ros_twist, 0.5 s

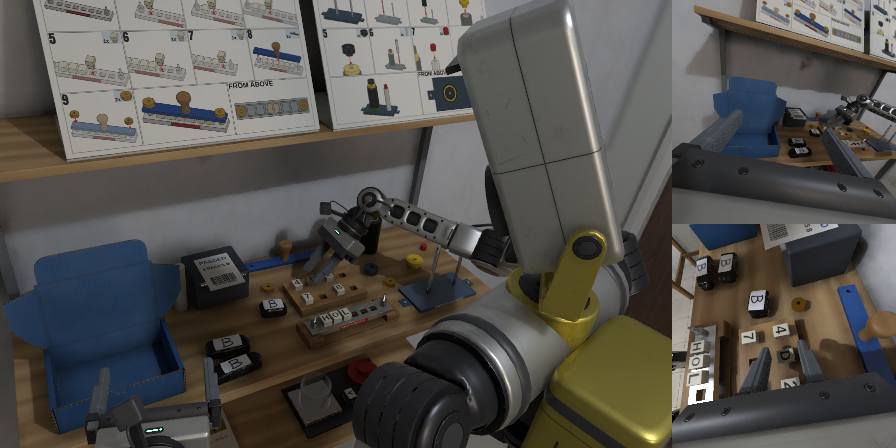R 581 -119 54, 14 64 -75, 98 -21 0, 37. L 326 360 262, 89 -44 -7, -45 -89 -4, 110. Base. Camera -123 526 774, 60 -60 -52, -66 -75 9

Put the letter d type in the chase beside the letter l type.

right_twist: {linear: {x: -0.001, y: 0.000, z: -0.024}, angular: {x: 0.00, y: 0.00, z: 0.00}}
right_gripper: {position: 0.037}
left_twist: {linear: {x: 0.000, y: 0.000, z: 0.000}, angular: {x: 0.00, y: 0.00, z: 0.00}}
left_gripper: {position: 0.110}
cmd_vel: {linear: {x: 0.000, y: 0.000}, angular: {z: 0.000}}
